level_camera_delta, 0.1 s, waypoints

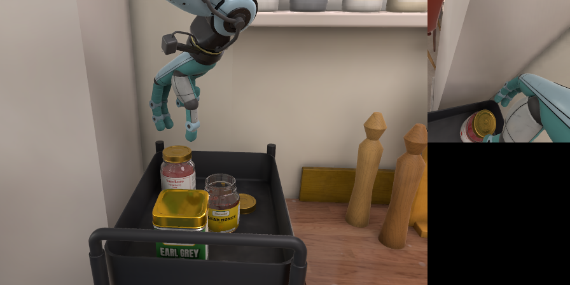R -73 229 637, 1 100 0, -67 0 75, 68, tips 18 13 147, 29 98 149, 7 99 149, -12 47 78, -25 46 71. Camera 1069, 0 38 92, 100 0 0

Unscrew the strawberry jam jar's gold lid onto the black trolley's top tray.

R504502501500499499501t499500500i500500500m500500500r500501499l500500500
